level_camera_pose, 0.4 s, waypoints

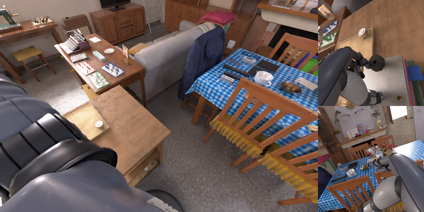R 575 219 -39, -17 48 86, 93 -22 30, 96, tips 15 -12 123, 21 106 124, 4 106 125, -13 107 122, -28 104 102. L -477 618 165, 0 100 0, -41 0 -91, 37, tips 15 -11 124, 13 -84 125, 7 -44 74, -10 -40 66, -22 -39 59. Base. Head 35 51. Camera 748, 0 78 63, 100 0 0
R644555240483548586593478530096t500500500i500500500m500500500r500500500l500500500 L381654291500600500459500409037t500500500i500500500m500500500r500500500l500500500 B500500500 E500500

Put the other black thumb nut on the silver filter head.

L388655295500600500458500409040i503498499m499500500
